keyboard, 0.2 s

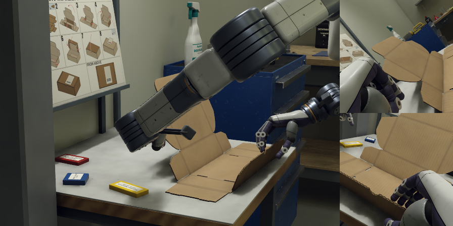R 279 425 1456, -37 87 -31, -91 -29 29, 30, tips 15 24 125, 21 70 126, 4 70 125, -12 71 122, -27 72 109. L -18 359 1290, 10 77 63, -12 64 -76, 0, tips 21 -44 80, 18 -48 125, 6 -43 74, -10 -41 66, -22 -39 59. Base. Camera 477, 0 22 98, 100 -1 0

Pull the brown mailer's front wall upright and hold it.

R> x10 thumb 0 6 0 index 0 -6 -1 middle 0 -5 0 ring 0 -6 0 little 0 -6 0
